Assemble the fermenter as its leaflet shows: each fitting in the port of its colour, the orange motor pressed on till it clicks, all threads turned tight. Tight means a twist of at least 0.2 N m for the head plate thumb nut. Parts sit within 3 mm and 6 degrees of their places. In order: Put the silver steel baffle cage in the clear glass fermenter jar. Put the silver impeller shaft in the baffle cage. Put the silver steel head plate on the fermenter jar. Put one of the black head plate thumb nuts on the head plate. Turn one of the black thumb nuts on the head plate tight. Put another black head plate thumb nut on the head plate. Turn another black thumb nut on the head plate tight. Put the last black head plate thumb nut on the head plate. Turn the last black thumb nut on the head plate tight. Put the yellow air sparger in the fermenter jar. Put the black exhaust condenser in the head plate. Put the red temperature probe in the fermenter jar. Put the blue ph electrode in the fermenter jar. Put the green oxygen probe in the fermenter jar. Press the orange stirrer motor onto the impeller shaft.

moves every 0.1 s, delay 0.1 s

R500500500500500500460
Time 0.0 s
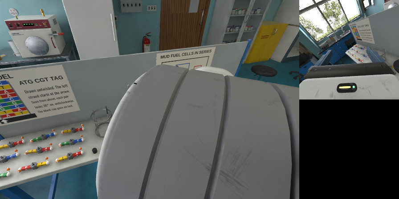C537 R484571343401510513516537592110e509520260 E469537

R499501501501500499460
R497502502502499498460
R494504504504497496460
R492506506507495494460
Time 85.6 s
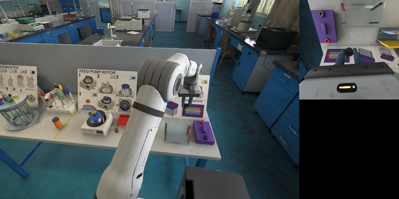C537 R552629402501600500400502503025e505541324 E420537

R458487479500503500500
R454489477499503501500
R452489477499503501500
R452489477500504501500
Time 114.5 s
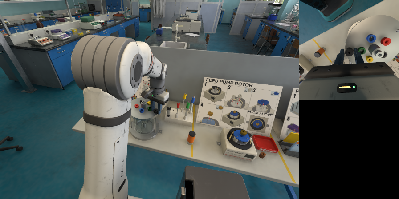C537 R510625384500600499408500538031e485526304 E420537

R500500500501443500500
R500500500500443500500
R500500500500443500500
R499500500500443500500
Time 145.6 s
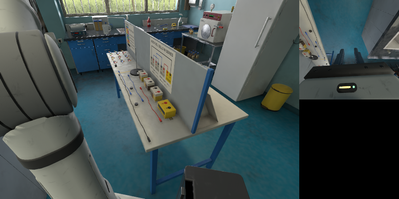C537 R404561376481594528416499445031e466520281 E420537

B560489416
B562486417
B561489419
B560489419
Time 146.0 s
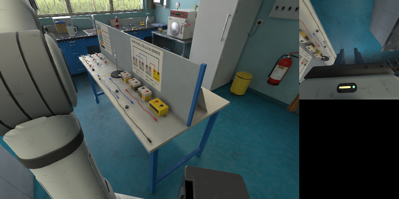C537 R404560376481594528416499446031e466520282 E420537

B562484427
B560486425
B556487426
B556483431
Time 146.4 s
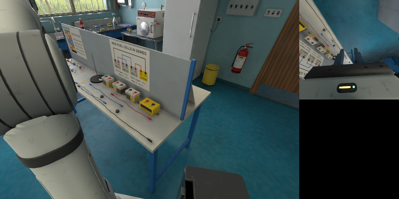C537 R403559376480594529416499445031e465520284 E420537

B554482430
B551484432
B550481438
B546480443
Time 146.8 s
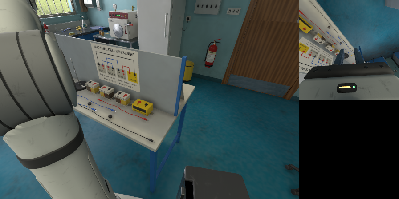C537 R403559376481594529416499445031e465520282 E420537

B541482445
R504496496 B539479451
B536478457
B532479458
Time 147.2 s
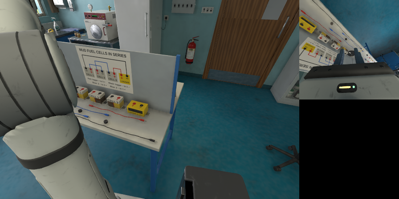C537 R403560376481594528416499445031e466520281 E420537

B528478463
B523477470
B518477474
B514476482
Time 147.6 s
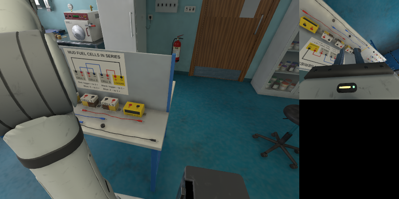C537 R403560376481594528416499446031e465520282 E420537

B511476491
R499501500 B507476497
B502475504
R500499499 B503475506
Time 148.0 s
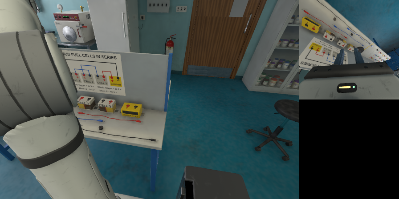C537 R403560376481594528416499445031e466520282 E420537

B512475503
B525476504
B535478511
B539479513
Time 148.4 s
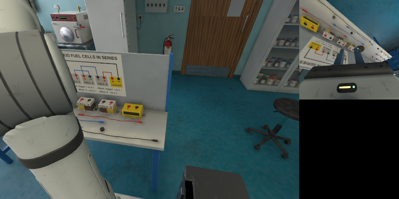C537 R403560376481594528416499445031e465520282 E420537

B537479514
B530479515
B518479516
hold
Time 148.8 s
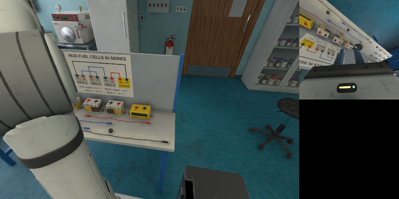C537 R403560376481594528416500446031e466520282 E420537

hold
hold
hold
hold
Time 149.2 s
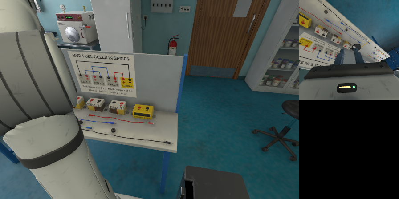C537 R403560376481594528416499445031e466520282 E420537

hold
hold
hold
hold
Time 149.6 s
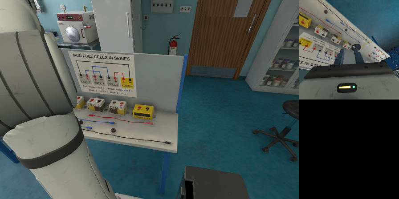C537 R403560376481594528416499445031e465520282 E420537

R499508503499502500511 B500500500
R497518507498505500500
R495532513496509499500
R494540517495511499500
R492547519494513499500
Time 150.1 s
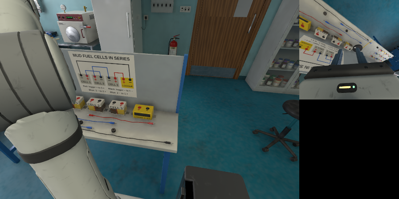C537 R402569379484595526412498453042e462521288 E420537

R492549520493514499500
R492550520493514499500
R493549521494513499500
R492549520494513499500
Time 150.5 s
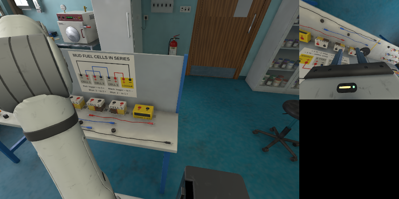C537 R398590388490598520404496472042e454526299 E420537

R492549519494514499500
R492550520494514499500
R492550520494514499500
R492549520494514499500
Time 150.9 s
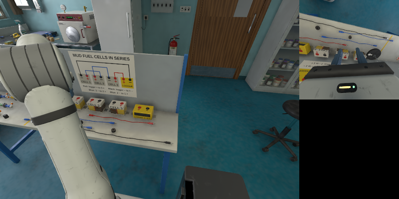C537 R395611396495599512400496492042e446534313 E420537

R492549520494514499500
R492549519494513499500
R493550517494512499500
R494551513496509500500
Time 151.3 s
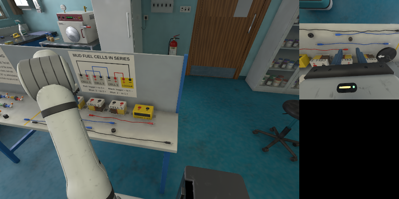C537 R392631404499600504401498512042e438546327 E420537

R496550508498506500500
R499545503
R500538501
R500528500
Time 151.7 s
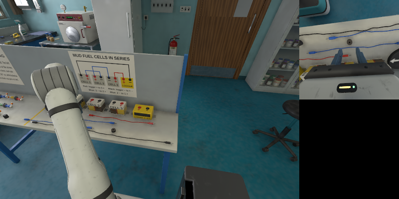C537 R391652407499600501402499519042e434554334 E420537

R500520500
R500512500
R500507500
R500503500
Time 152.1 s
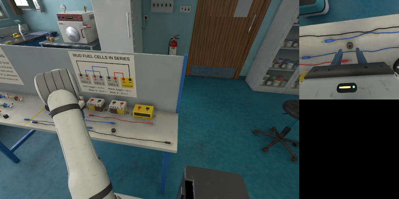C537 R391659407499600501402499519042e433556336 E420537

hold
R500500500
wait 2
R499506499
R497512498500500500495
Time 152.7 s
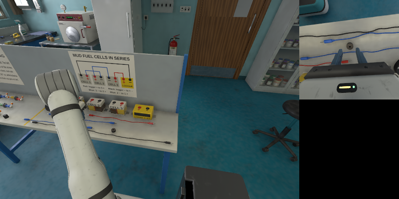C537 R390660407499600501402499519042e433557336 E420537

R497517498
R498517499
R500515500
R500511500
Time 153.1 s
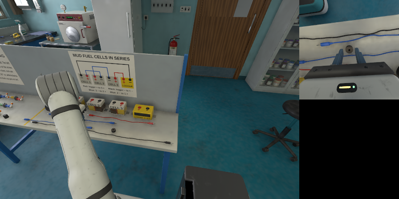C537 R389667406499600501402499519037e431560338 E420537

R500507500
R500504500
hold
R501501500
